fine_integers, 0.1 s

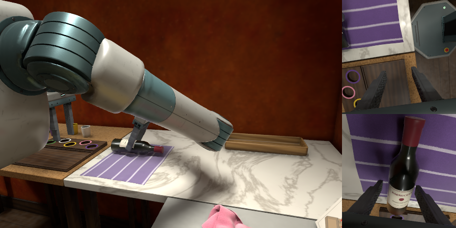R 598 -62 45, 0 47 -88, -100 0 0, 78. L 395 117 145, 0 0 -100, -100 0 0, 60. Base. Camera -255 -530 422, 92 31 -25, 31 -95 -4
59761,-6244,4512,-19475,19523,4884,7838,39549,11668,14536,22171,-22232,49,5991,0,0,0

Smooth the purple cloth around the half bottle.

57872,-8504,9133,-20235,20283,3708,8238,39484,11045,13761,22170,-22231,53,5991,-2,-9,1
